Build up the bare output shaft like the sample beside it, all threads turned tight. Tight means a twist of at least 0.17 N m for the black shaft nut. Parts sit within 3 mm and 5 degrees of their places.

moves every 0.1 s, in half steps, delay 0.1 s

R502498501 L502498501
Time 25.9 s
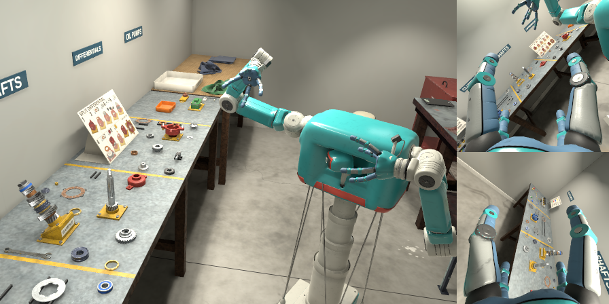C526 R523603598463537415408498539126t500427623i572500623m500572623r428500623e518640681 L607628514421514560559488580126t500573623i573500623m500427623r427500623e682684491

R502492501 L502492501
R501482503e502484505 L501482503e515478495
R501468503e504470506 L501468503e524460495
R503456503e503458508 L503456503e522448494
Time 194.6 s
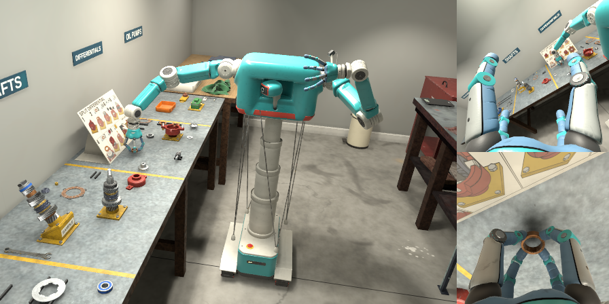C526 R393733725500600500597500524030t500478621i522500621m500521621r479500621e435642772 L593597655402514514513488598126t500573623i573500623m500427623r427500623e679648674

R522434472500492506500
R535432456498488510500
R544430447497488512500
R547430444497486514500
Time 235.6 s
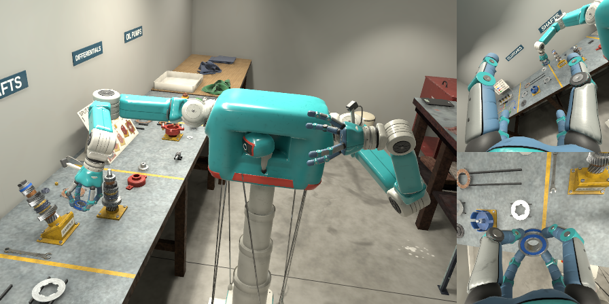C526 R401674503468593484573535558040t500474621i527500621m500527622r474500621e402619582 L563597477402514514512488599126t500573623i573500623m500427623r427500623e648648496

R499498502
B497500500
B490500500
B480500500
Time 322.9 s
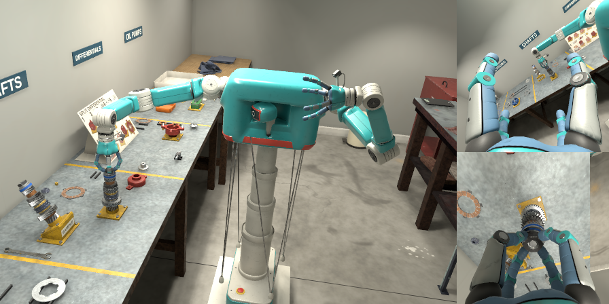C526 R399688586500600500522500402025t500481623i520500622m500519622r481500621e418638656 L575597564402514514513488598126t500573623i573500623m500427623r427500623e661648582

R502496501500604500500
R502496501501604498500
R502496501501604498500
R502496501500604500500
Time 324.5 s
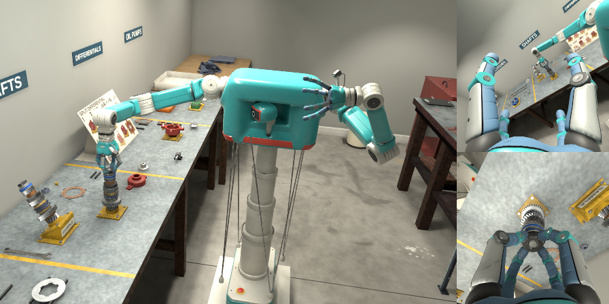C526 R399688586500600500403500525025t500481623i520500622m500519622r481500621e419643655 L575597564402514514513488598126t500573623i573500623m500427623r427500623e661648582

R502496501500536500500
hold
hold
hold
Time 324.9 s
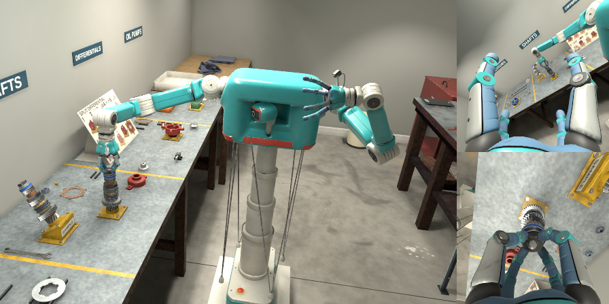C526 R399688586500600501414500550025t500481623i520500622m500519622r481500621e420644655 L575597564402514514513488598126t500573623i573500623m500427623r427500623e661648582

R500496500500528500500
R500496500500554500500
R499496502500564500500
R499496502500560500500
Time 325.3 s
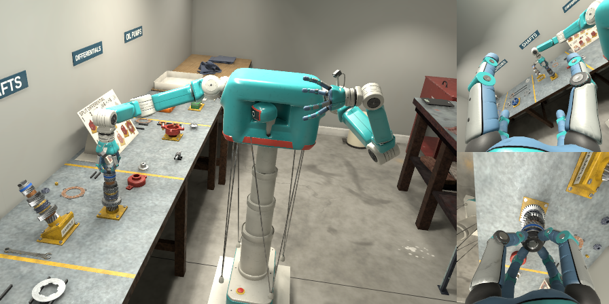C526 R399688586500600501425500566025t500481623i520500622m500519622r481500621e420645654 L575597564402514514513488598126t500573623i573500623m500427623r427500623e661648582

R499496502500538500500
hold
hold
hold
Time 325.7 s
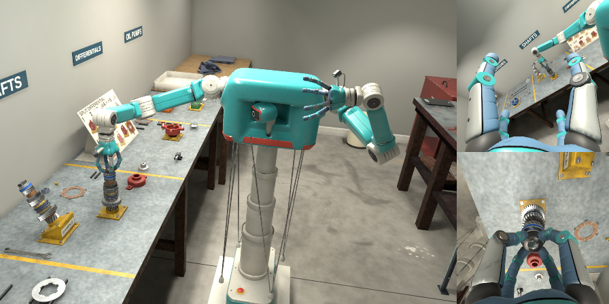C526 R399688586500600500447500585026t500481623i520500622m500519622r481500621e420646654 L575597564402514514513488598126t500573623i573500623m500427623r427500623e661648582

hold
hold
R499494502
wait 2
R499494502500510500500
R499494502500518500500
R499494502500520500500
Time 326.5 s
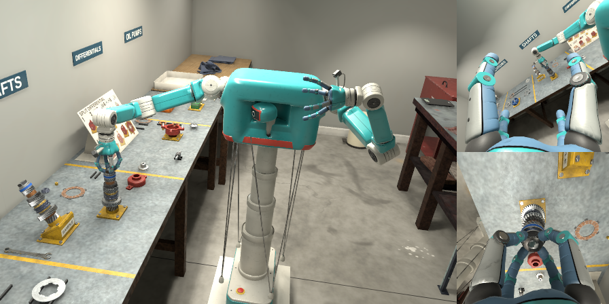C526 R399688586500600501448499586026t500481623i520500622m500519622r481500621e420646654 L575597564402514514513488598126t500573623i573500623m500427623r427500623e661648582

R499494502498518499500
hold
R499494502500506500500
hold
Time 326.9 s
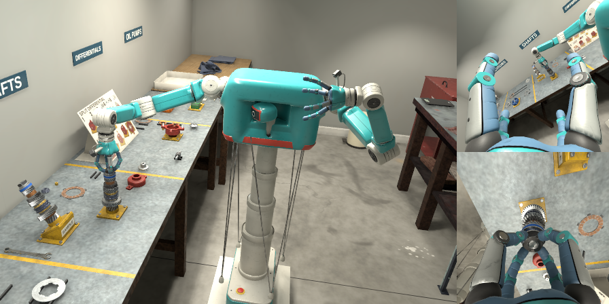C526 R399688586501600500457500590026t500480623i519500622m500520622r481500621e421646654 L575597564402514514513488598126t500573623i573500623m500427623r427500623e661648582

hold
Rt500511495i487499494m500486493r512499494
Rt500499500i499500500m500499500r501500500
Rt500498500i501500500m500501500r499500500
Rt500498500i503500500m500502500r498500500
Rt500497500i504500500m500503500r497500500
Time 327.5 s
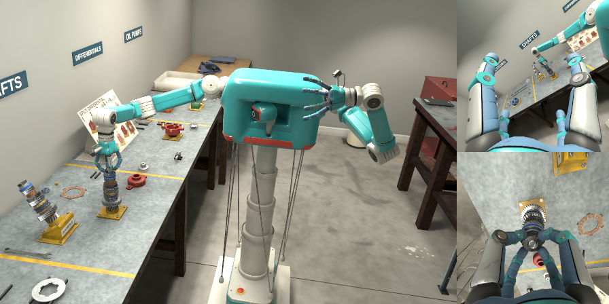C526 R399688586500600500458500591031t500477624i521500622m500522623r479500622e421646654 L575597564402514514513488598126t500573623i573500623m500427623r427500623e661648582

Rt500492499i509500500m500508500r492500500
Rt500490499m500509500r490500500
Rt500493500i507500501r492500501
Rt500497500i504500501
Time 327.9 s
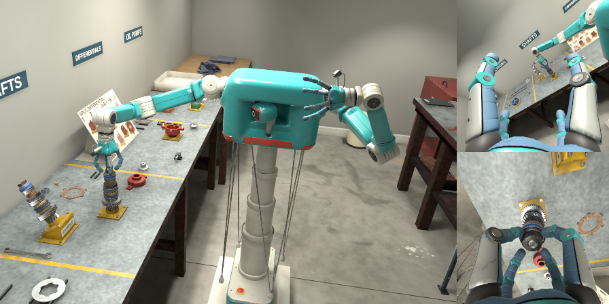C526 R399687586500600500459500591046t500469623i528500622m500529623r472500622e421646654 L575597564402514514513488598126t500573623i573500623m500427623r427500623e661648582

hold
hold
Ri501500500
R499496502
R499494502
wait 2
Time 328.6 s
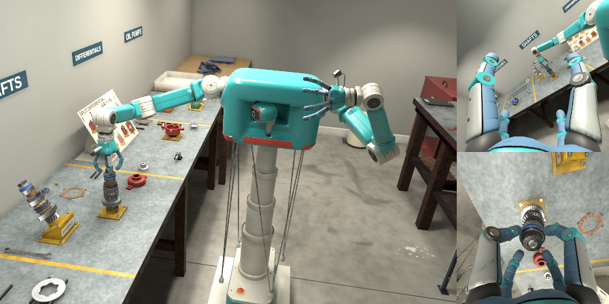C526 R399687586500600500459500591050t500468623i531500623m500531623r469500623e421646654 L575597564402514514513488598126t500573623i573500623m500427623r427500623e661648582

hold
R506468500499498502500
R513442499498496504500
R527444498494486508500e490476513
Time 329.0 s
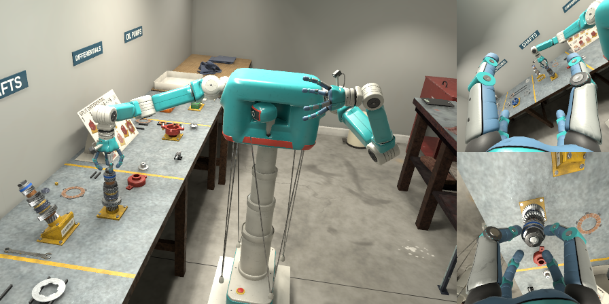C526 R399685586500600500458500591050t500468623i531500623m500531623r469500623e420645654 L575597564402514514513488598126t500573623i573500623m500427623r427500623e661648582

R540458497490476513500e490486524
R549466496488472514500
R552468493488472514500
R552468493488472514500
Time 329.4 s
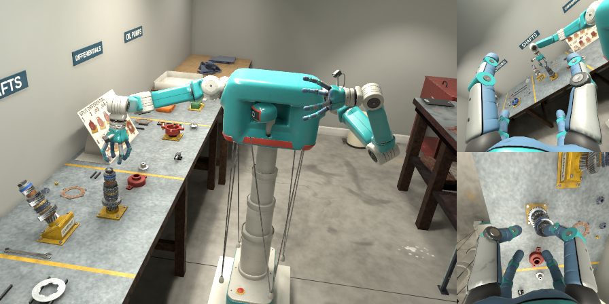C526 R408674584491599491442502582050t500468623i531500623m500531623r469500623e418642658 L575597564402514514513488598126t500573623i573500623m500427623r427500623e661648582

R552468493488472514500
R552468493488472514500
R552470495489472515500
R545474497490476513500
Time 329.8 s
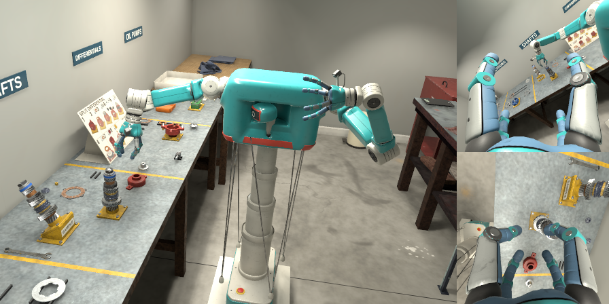C526 R418668582483597481428501569050t500468623i531500623m500531623r469500623e418641660 L575597564402514514513488598126t500573623i573500623m500427623r427500623e661648582

R534480497492482510500
R518488499496490505500
R506494500
hold
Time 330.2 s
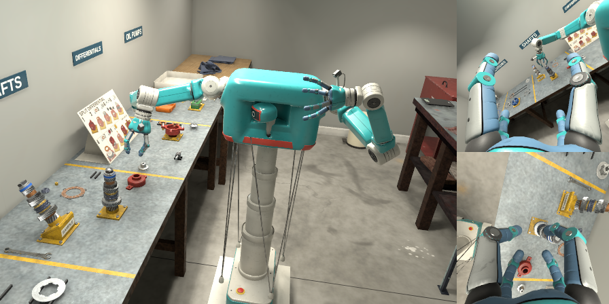C526 R426664581479594473419499558050t500468623i531500623m500531623r469500623e418640661 L575597564402514514513488598126t500573623i573500623m500427623r427500623e661648582

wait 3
R500498500
hold
hold
R501498503
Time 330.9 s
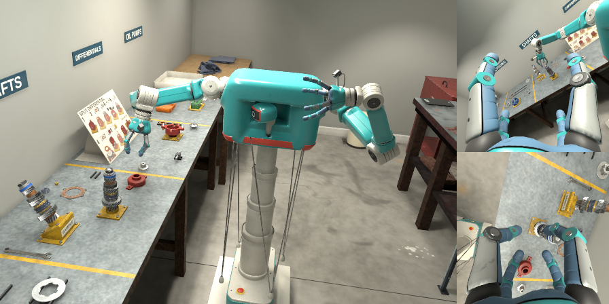C526 R426665581479594473419499558050t500468623i531500623m500531623r469500623e418640660 L575597564402514514513488598126t500573623i573500623m500427623r427500623e661648582

hold
hold
hold
hold
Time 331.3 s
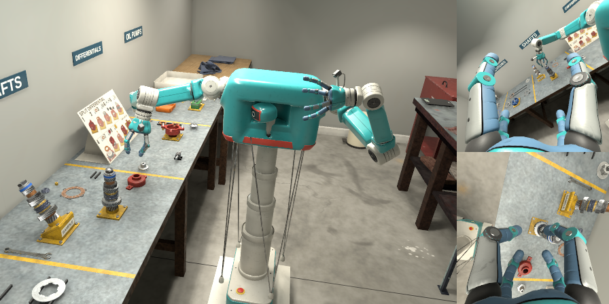C526 R426665581479594473419499558050t500468623i531500623m500531623r469500623e418640660 L575597564402514514513488598126t500573623i573500623m500427623r427500623e661648582

hold
hold
hold
hold
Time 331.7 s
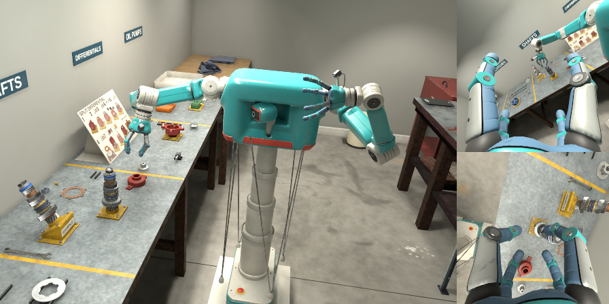C526 R426665581479594473419499558050t500468623i531500623m500531623r469500623e418640660 L575597564402514514513488598126t500573623i573500623m500427623r427500623e661648582

done
